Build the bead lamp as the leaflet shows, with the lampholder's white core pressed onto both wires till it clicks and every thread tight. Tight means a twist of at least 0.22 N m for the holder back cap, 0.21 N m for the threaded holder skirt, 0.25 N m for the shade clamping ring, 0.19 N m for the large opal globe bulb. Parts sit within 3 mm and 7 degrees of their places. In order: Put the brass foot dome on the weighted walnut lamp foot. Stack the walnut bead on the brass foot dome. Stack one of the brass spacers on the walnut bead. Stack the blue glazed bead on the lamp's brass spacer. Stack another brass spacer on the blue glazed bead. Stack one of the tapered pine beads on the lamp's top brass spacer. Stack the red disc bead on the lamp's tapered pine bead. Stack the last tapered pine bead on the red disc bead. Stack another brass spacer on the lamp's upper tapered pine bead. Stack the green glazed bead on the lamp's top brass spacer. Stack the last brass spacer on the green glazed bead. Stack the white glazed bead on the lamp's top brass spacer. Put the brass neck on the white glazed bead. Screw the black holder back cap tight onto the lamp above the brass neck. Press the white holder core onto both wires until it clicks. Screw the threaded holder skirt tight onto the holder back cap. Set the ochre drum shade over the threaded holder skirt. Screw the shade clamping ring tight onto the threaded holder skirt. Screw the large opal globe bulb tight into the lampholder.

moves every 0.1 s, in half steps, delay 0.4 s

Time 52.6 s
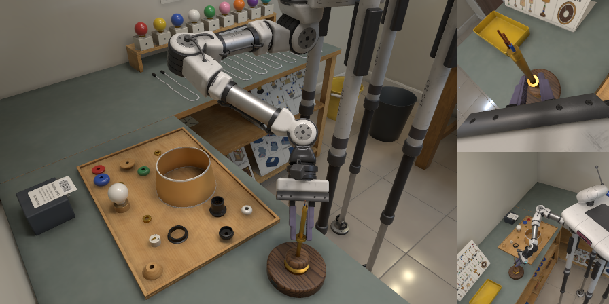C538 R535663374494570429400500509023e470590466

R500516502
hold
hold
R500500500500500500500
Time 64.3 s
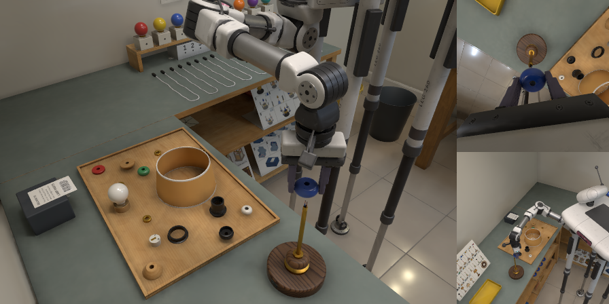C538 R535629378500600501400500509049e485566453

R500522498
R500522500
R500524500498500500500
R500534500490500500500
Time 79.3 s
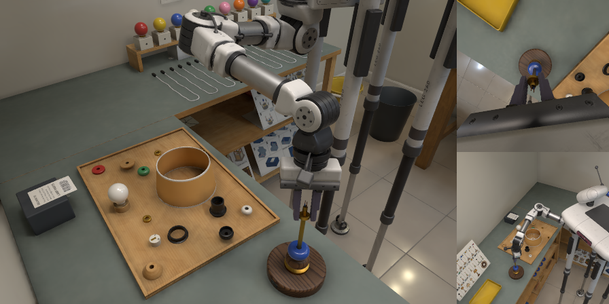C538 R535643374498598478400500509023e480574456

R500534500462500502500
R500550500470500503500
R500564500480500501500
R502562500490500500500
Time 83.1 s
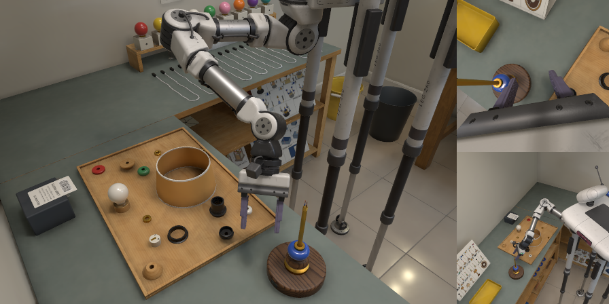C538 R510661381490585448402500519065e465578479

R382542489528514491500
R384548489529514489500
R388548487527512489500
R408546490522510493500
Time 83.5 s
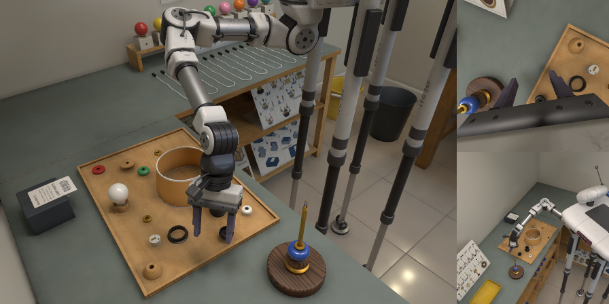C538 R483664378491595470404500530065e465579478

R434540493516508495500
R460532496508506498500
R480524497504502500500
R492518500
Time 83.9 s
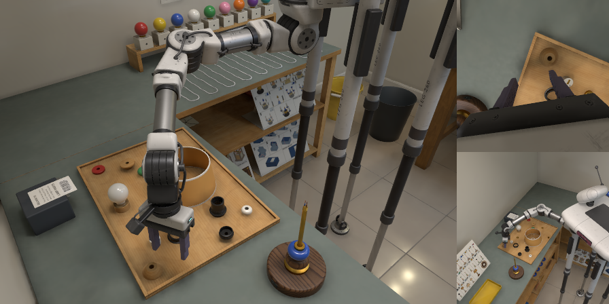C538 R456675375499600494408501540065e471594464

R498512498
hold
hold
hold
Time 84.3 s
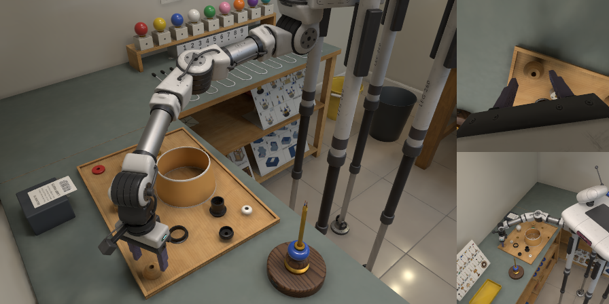C538 R449681375501600500409501542065e476600458

hold
hold
hold
hold
R500514500
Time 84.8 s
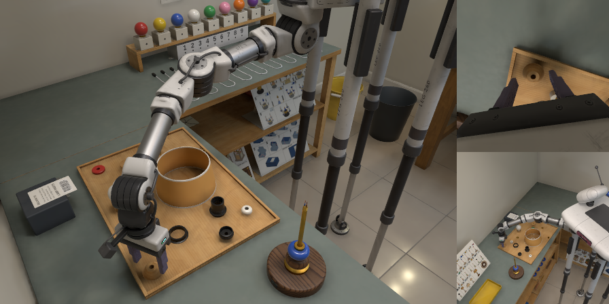C538 R449682375500600500409500542065e476600458

R498528500500502500500
R498532500
R498524500
R500518500
R500512500
R500506500
hold
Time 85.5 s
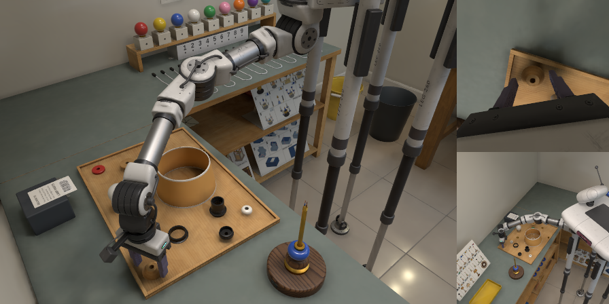C538 R448687375500600500410500543065e477604456

hold
R500500500500500500480
hold
hold
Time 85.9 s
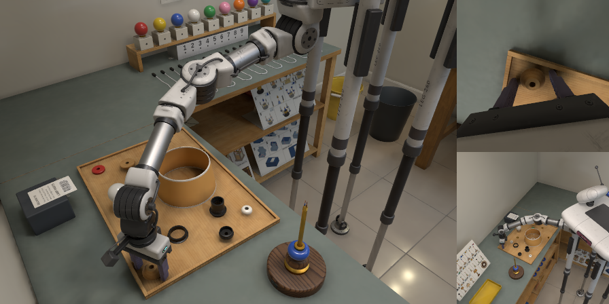C538 R448690375500600500410500543065e477605456

hold
hold
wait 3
R508490500500498500493
R520474503
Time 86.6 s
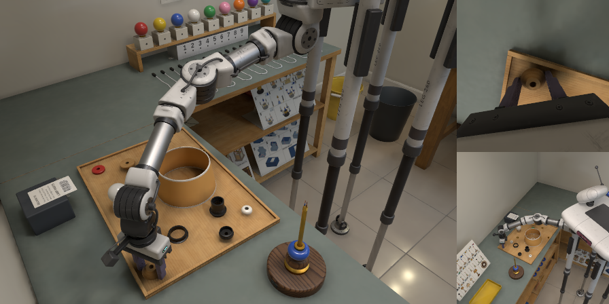C538 R448690375500600500410500543049e477605456

R544456508500496500504
R571440513500492500500
R591430516500488500500
R601426517500488498500
R605426517502488498500
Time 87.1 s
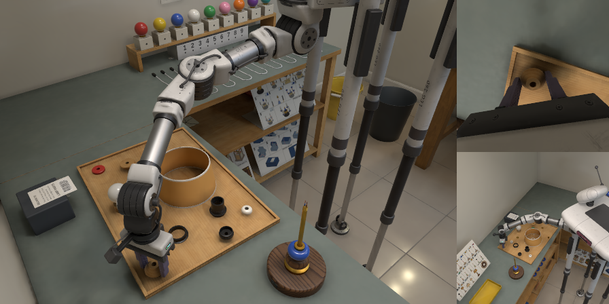C538 R451686375500600500409500542049e476602458

R605426519502488498500
R607428519502488498500
R605428519500488498500
R605428517500488500500
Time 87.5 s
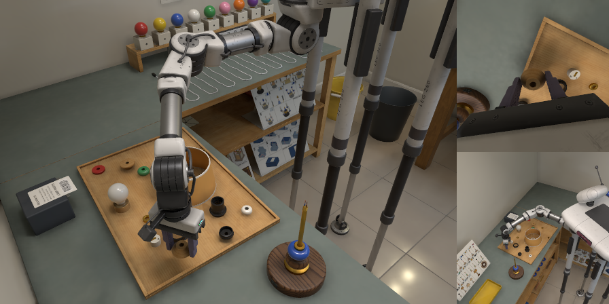C538 R470672378500600499406500535049e470590465

R607426517502488500500
R607428515502488498500
R608428513500488498500
R608428511500488498500
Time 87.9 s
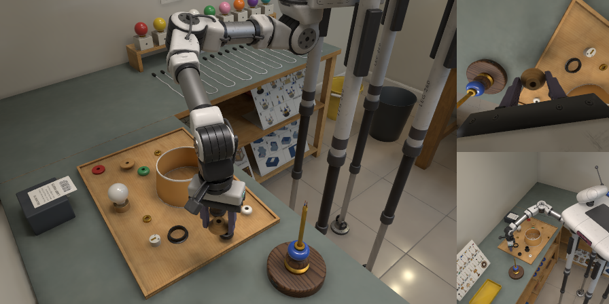C538 R495654383500600499403500525049e471575468

R608428509500488500500e525486471
R596436502502488500500e528496465
R578452494502490498500
R553468482500494498500
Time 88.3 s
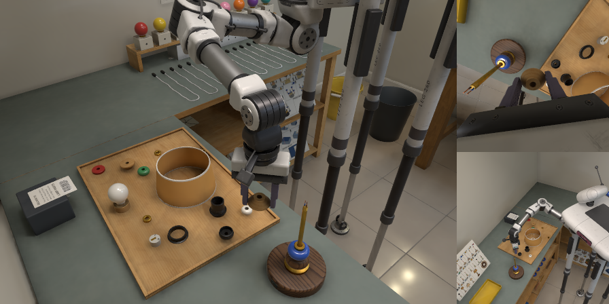C538 R518639385500600499401500517049e476565465

R525488477
R505500478
R499504484500500500500
hold
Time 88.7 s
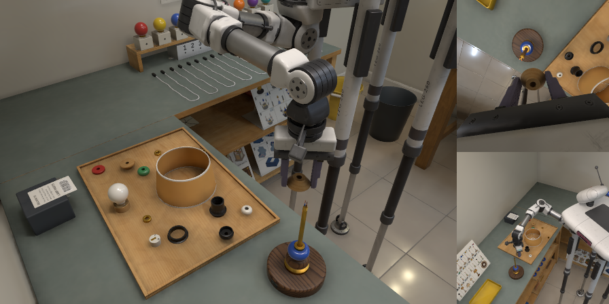C538 R535628384500600500400500509049e482564458

R500502496
hold
hold
hold
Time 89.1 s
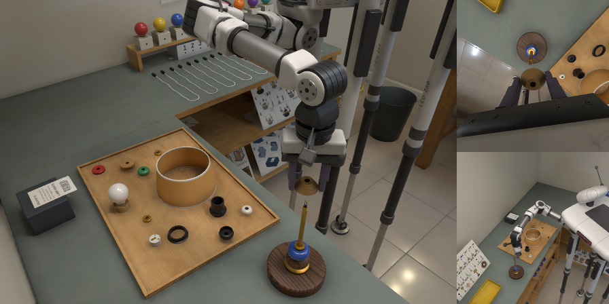C538 R536628381500600500400500509049e484565455

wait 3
R498500492
R499502482
R497506476
R497508476
R497510482
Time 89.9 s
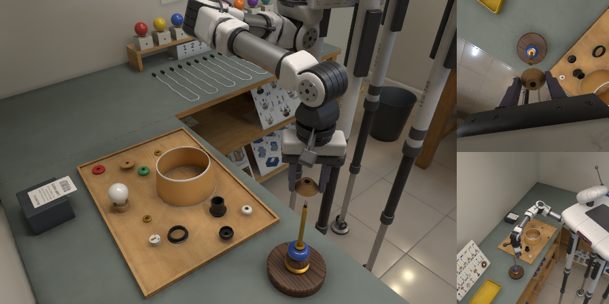C538 R535628381500600500400500509049e484565455

R501514488
R500518494
R500520498
R500524502
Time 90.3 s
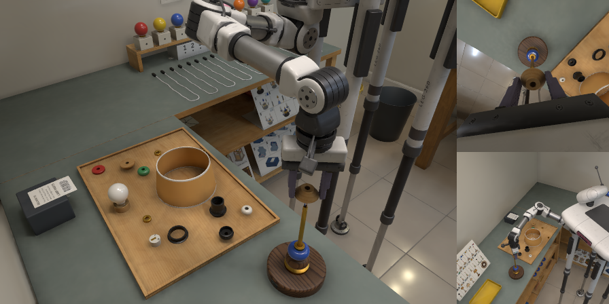C538 R535630376500600500400500509049e487567452

R500526502498500500500
R498534500490500502500
R500540498480500503500
R500538500470500503500
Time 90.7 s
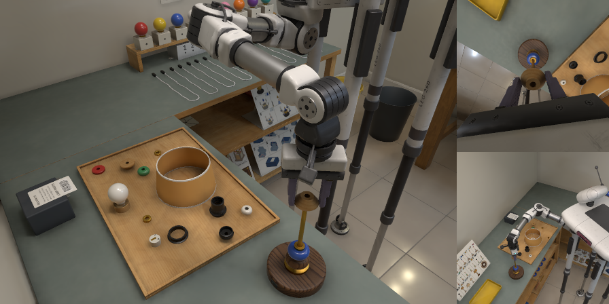C538 R535633375500600500400500509049e487568451

R500530500462500502500
R500526500458500502500
R500524500458500504500
R500522500458500504500
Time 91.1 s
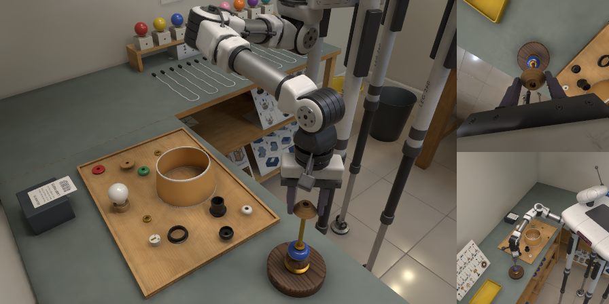C538 R535641374498599490400499509049e483570454

R500524500458500504500
R500526500460500504500
R500530500462500502500
R500542500466500502500
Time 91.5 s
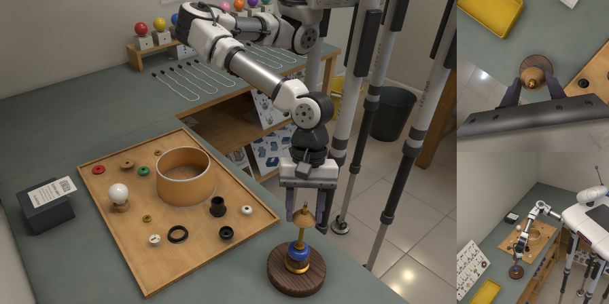C538 R535647374496592461400500510049e477570462

R500554500474500503500
R500554500486500501500
R500544498
R500530498
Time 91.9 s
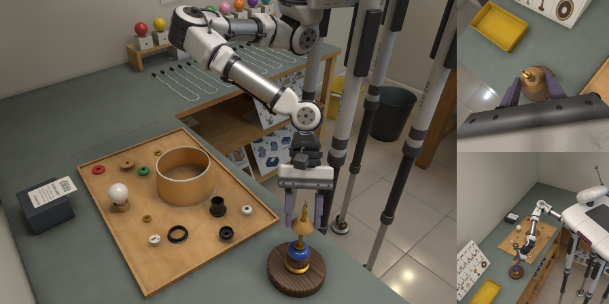C538 R535652374494579439400500510049e473575465

R500520500
hold
hold
R500500500
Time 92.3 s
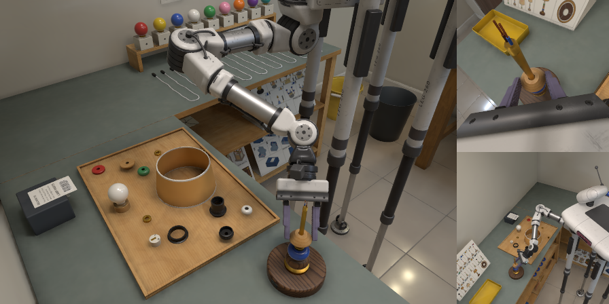C538 R535663374493571429400500509049e470590465

hold
R500500500500500500510
hold
hold
hold
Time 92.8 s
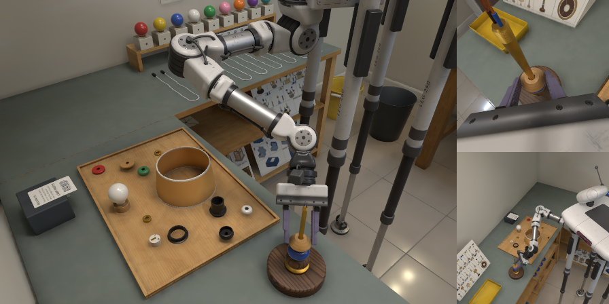C538 R535665374493571429400500509049e470591465

hold
hold
R498498504
R497490522e491480514
R488480541502500500500e483468531
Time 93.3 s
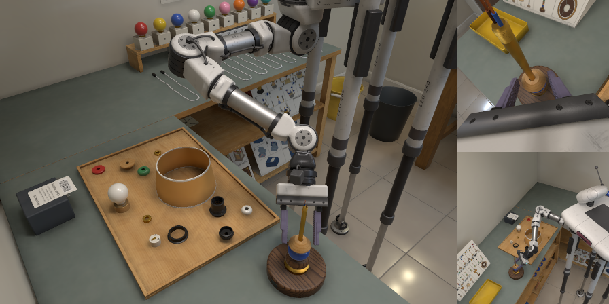C538 R535665375493571429400500509059e470591465

R457474558508500500500e471456563
R425474567512500499500e466440591
R403474564514500499500e467426609
R395476557514498499500e481420607
R391480553514500499500e487442606
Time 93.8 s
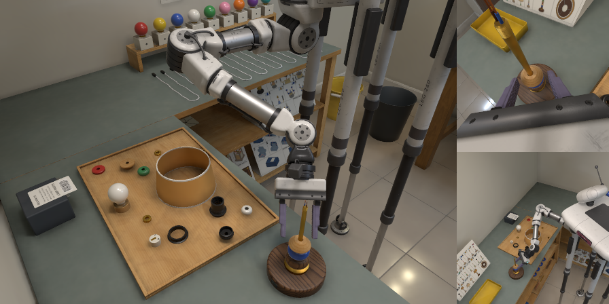C538 R534662379493571430400500509059e469587468

R390480549516500499500e487472606
R388482547516500499500e489494604
R388484547516500499500e496496592
R388488549516500499500e502486580
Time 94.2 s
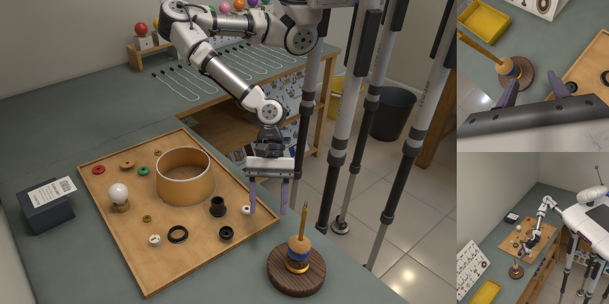C538 R512656394494578437400500509059e462570495

R390490549514500499500e500506576
R390494551516500501500e501514566
R389498553516500501500
R391502555516500499500
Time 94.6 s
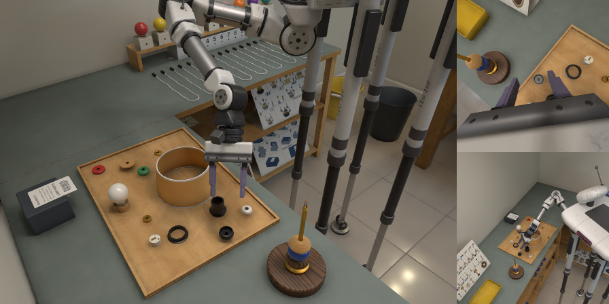C538 R489653404495585447400500509059e461568515

R393508559516500499500
R393514561518500499500
R393518563518500499500
R397522563516500499500
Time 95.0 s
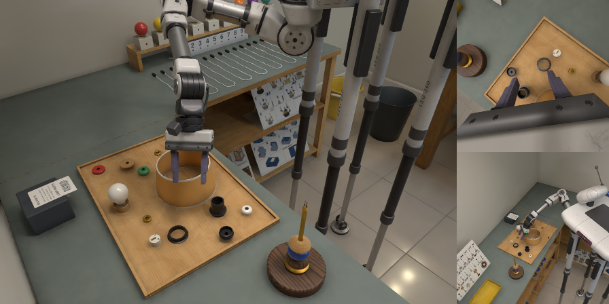C538 R468652414496589455400500509059e461570525

R399526565516500501500
R403532568516500501500
R405536570518500499500
R407540570518500499500
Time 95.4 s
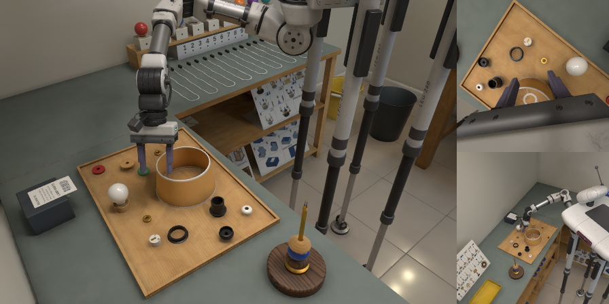C538 R443655428498595468400501509059e462575533

R409542570516500501500
R409546570516500501500
R409546570516500499500
R411548570516502499500
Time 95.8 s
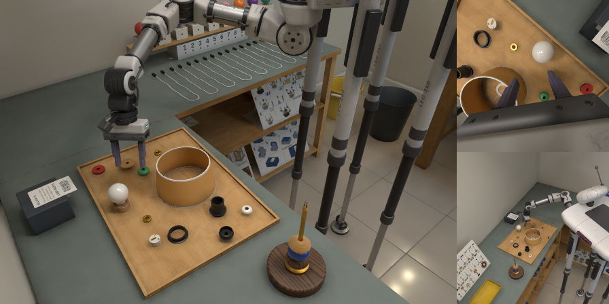C538 R425661441499598478400501509059e461579533

R415548566516502501500
R431542555514500501500
R450534538510500500500
R469526521
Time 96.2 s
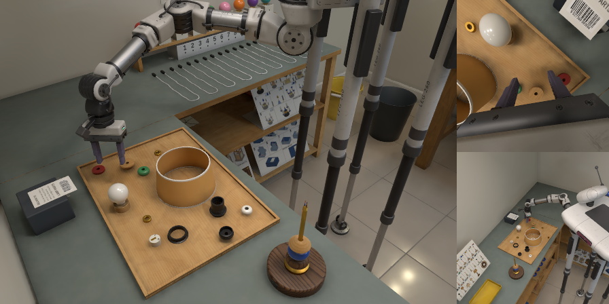C538 R403671458500600491400501509059e459588528

R483522511502500502500
R494516504
R498510500
R500504498
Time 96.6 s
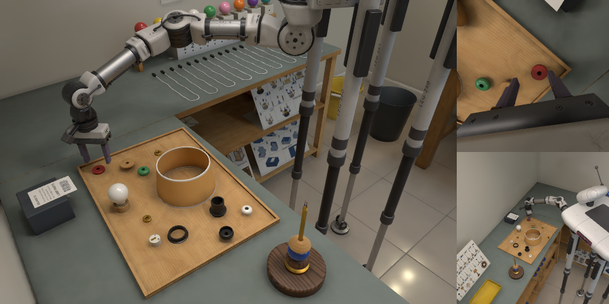C538 R390680468501600499400501509059e458595522

hold
hold
hold
hold
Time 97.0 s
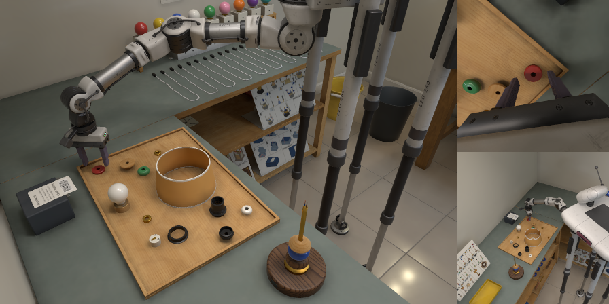C538 R389683469500600500400500509059e457597521

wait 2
R500518500502500500497
R498536500
R498538500500500500500
R500526500
hold
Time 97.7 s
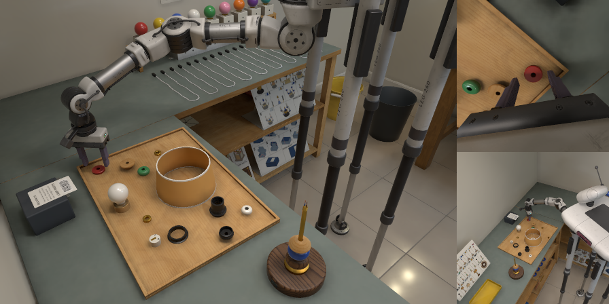C538 R389683469500600500400500509059e457597521

R500504500
hold
hold
hold
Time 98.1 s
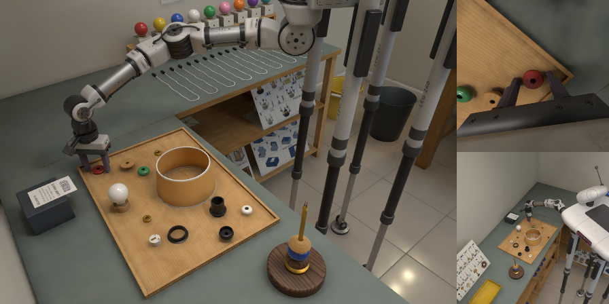C538 R389689469500600500400500509056e457601519

hold
R500500500500500500481
hold
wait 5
R500500500500500500493
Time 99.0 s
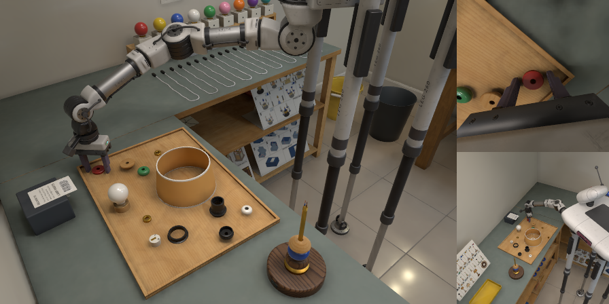C538 R388690469500600500400500509048e457601519

R506492496500500500504
R517478487
R537462472
R560450453
R579444442
R587442436
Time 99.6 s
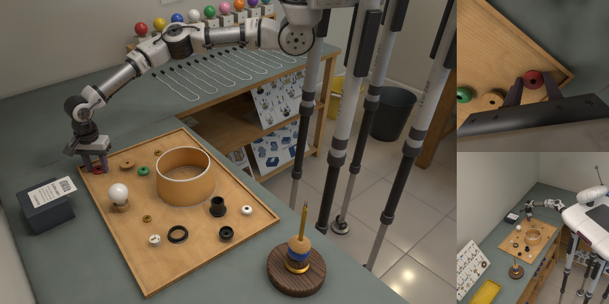C538 R389689469500600500400500509041e457600520

R589444434
R589444432
R591444430
R593444432
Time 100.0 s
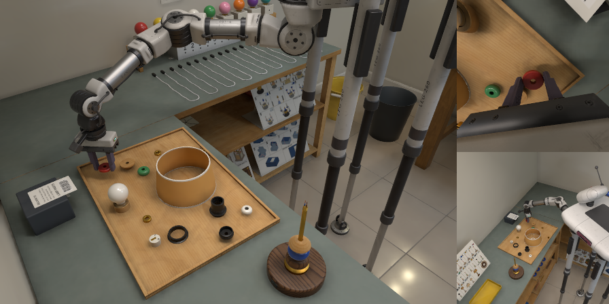C538 R403678458499600500400499509041e458588524

R593446434
R593450436
R595452436
R599452439
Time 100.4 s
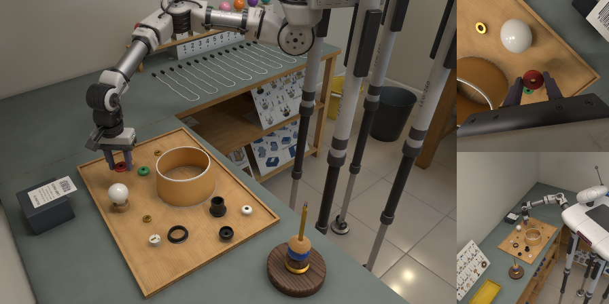C538 R422666444500600500400499509041e459578521

R601454441
R601456443
R603458445e504492458
R605462447e504496454
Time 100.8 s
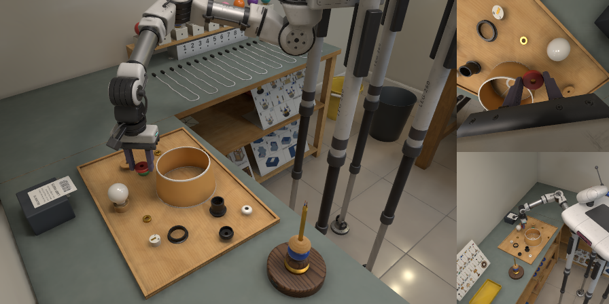C538 R439657432500600500400500510041e460572516

R607464447e502508450
R608464449e505508446
R610468453e511498440
R610470455
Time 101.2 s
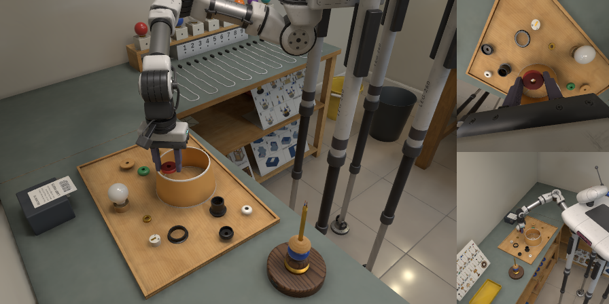C538 R463646418500600500400500509041e462566505

R612470455e517502429
R612472455e518516425
R612474455
R612474453
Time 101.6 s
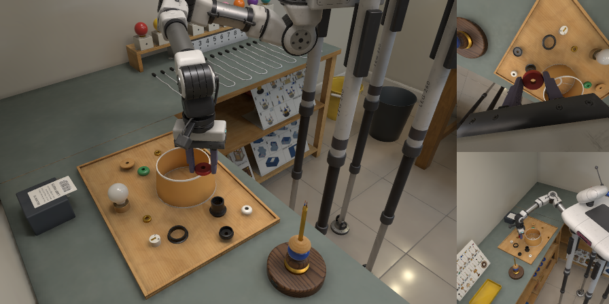C538 R486639408500600500400499509041e464565492

R612474449
R609476447
R595482448
R570488451498500498500
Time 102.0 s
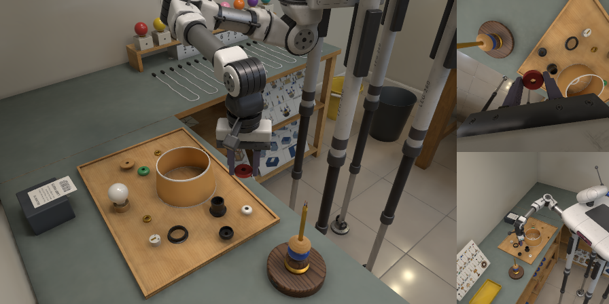C538 R510633398499600501400499509041e470565475

R542494458
R518500467
R503504476
R499504484
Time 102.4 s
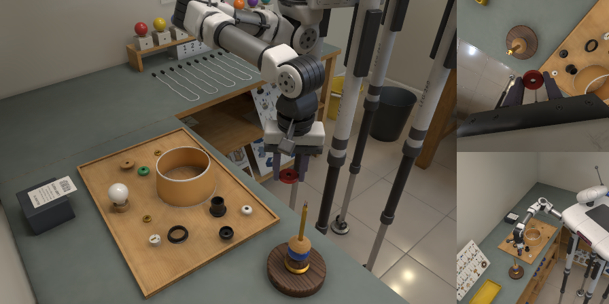C538 R532628387499600501400499509041e481564459

R498502492
hold
hold
hold
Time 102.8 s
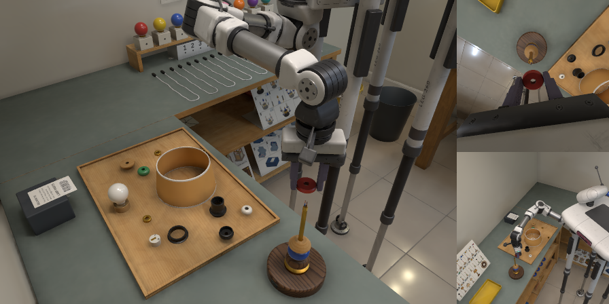C538 R535628381500600500400500510041e484565455

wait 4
R500502492
R499504484
R499506478
R499508478
R499512484
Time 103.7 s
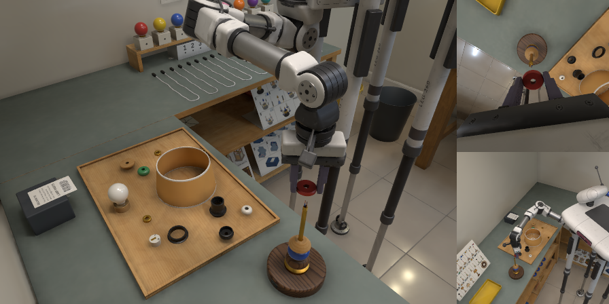C538 R535628379500600500400500509041e485565454

R498514492
R500518496
R500520500
R500524500
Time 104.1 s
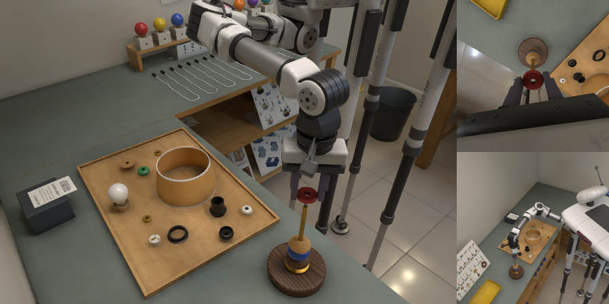C538 R535630375500600500400500509041e487567451

R498526500
R500534500492500502500
R500538500482500501500
R500534498470500503500
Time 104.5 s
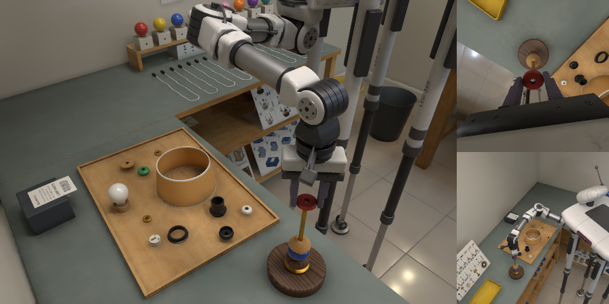C538 R535634375500600500400500509041e487568451

R500530498464500502500
R500526500462500504500
R500524500462500504500
R500522500462498502500
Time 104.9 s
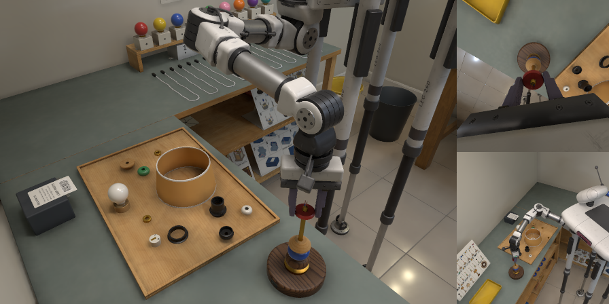C538 R535642374499599488400500510041e483571454

R500524500462498502500
R500526500462500502500
R500528500462500504500
R500530500464500502500
